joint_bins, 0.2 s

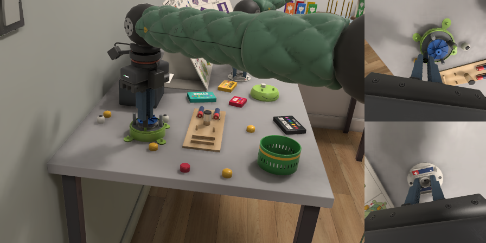R joints 84 78 -98 124 -100 78 -38, 590 -433 15, 0 0 -100, -100 9 0, 24. L joints 90 23 -96 79 90 -83 12, 899 21 71, 0 0 -100, -69 -72 0, 12. Torso joints 604. Camera 863 858 474, -6 -89 -45, -100 4 4

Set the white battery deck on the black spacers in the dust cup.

128 128 128 128 128 128 128 1 127 128 128 128 127 129 128 0 128
